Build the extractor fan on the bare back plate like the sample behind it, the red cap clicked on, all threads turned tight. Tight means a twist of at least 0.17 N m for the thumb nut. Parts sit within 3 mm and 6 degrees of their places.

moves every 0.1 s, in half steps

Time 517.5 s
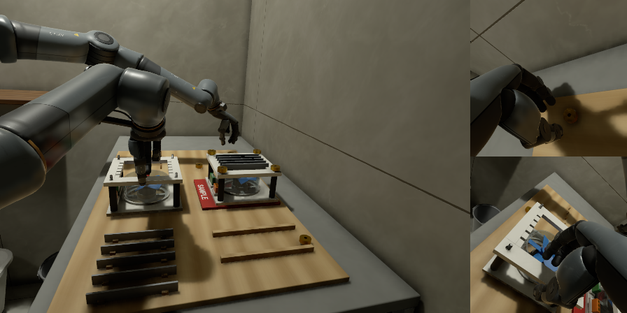C519 R453559392499600505472495596039t516519623i526574624m506575625r487541564e442530283 L498572514500600500430500429030t517476624i526430624m506430624r487459566e400496466

R523456461498516501500
R538460433497532499500t500501500
R546470418497542499500
R548476415498546501500
R548482415498546501500
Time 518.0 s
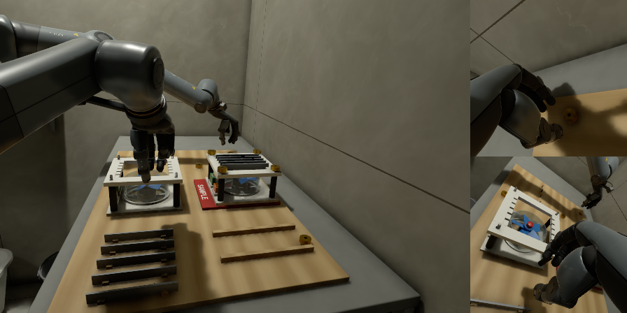C519 R464550372500600504506496600038t516519623i526574624m506574625r487540567e437524267 L498572514500600500430500429030t517476624i526430624m506430624r487459566e400496466

R550486414497546499500
R550490414497544499500
R549492412498544501500
R548494415498544501500
R545500421496542500500
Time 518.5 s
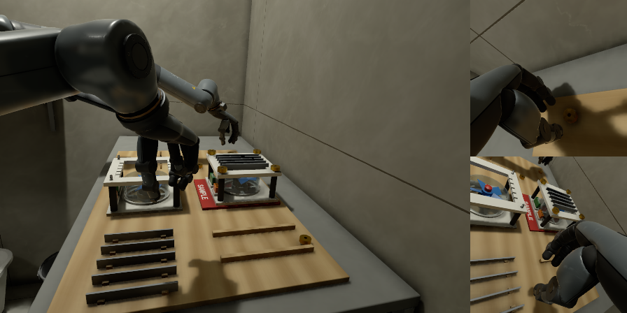C519 R478548349501600502547498589038t516519623i526574624m506574625r487540567e425517251 L498572514500600500430500429030t517476624i526430624m506430624r487459566e400496466

R533510442497528499500
R520518465498512501500
R510514484498504501500
hold
hold
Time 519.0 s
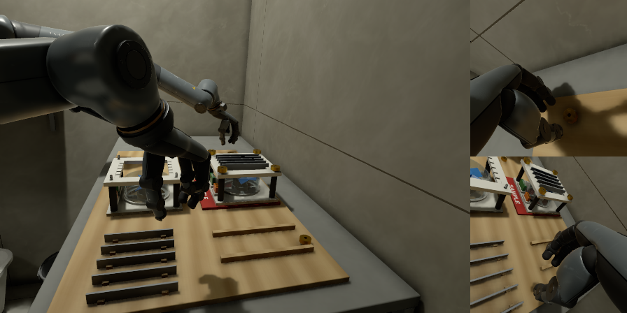C519 R482551342500600501555499584038t516519623i526574624m506574625r487540567e421515247 L498572514500600500430500429030t517476624i526430624m506430624r487459566e400496466

hold
hold
L513518495
L524538490
L520550490
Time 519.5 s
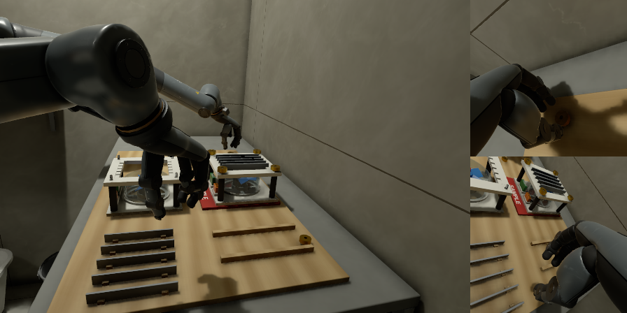C519 R482551342501600500555499584038t516520623i526574624m506574625r487540567e421515247 L501577513500600499430499429030t517476624i526430624m506430624r487459566e404501462

L511548495501500502500t500495500i500502500m500503500
L504530498t500493500i500504500m500505500
L500510500
Lt500495500i500504500m500505500
Lt500495500i500504500m500505500
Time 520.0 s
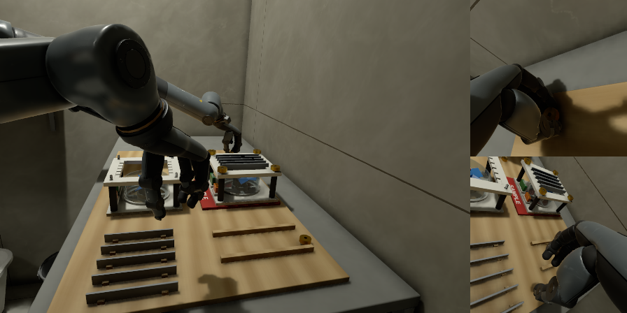C519 R482551342501600500555499584038t516519623i526574624m506574625r487540567e421515247 L502583513499600500430499429019t517470624i525434624m506435625r487459566e407508457

Lt500500499i500504500m500501500
Lt500498499i500499500m500501499
L500502500t501491497i500502499m500504498r500500499
Lt502483495i500505498m500507497r500500497
L500500500t502483495i499507498
